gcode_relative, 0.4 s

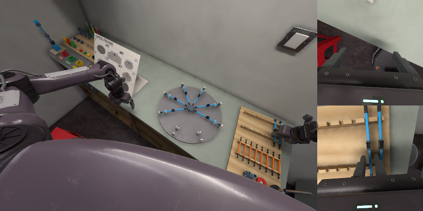R 488 -580 810, 25 -6 -97, -23 -97 0, 20. L 436 332 829, 0 0 -100, 0 -100 0, 110. Base. Camera 120 17 1484, 49 13 -86, 26 -96 0

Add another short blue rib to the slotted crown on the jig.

T1 G91 G1 X0.0 Y-0.5 Z-8.6 A0.0 B0.2 C-0.1 S0.0
